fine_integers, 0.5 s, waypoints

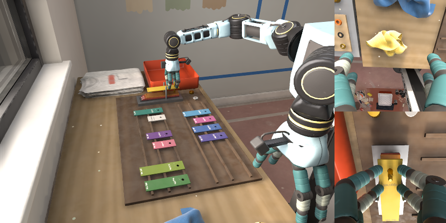R 416 -555 891, 0 0 -100, 3 100 0, 22, tips 19 -19 130, 19 19 130, -19 19 130, -19 -19 130. L 418 259 1072, 0 0 -100, 0 -100 0, 112, tips 19 66 131, 19 -66 131, -19 -66 131, -19 66 131. Base. Camera 704 509 1434, -20 -82 -54, -97 25 -1
41571,-55461,89073,-544,-31408,18,2159,1855,-1900,12967,1857,1879,13012,-1857,1872,13036,-1857,-1893,13004,41829,25875,107166,-31411,-13,33,11170,1857,6611,13104,1857,-6608,13104,-1857,-6608,13104,-1857,6615,13101,0,0,0

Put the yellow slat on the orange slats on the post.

41594,-55476,87700,-705,-31465,60,687,1857,-1336,12803,1857,904,12740,-1857,788,12672,-1857,-886,12684,41883,25941,107120,-31420,-17,17,11170,1857,6611,13104,1857,-6608,13104,-1857,-6607,13104,-1857,6615,13101,20,37,0
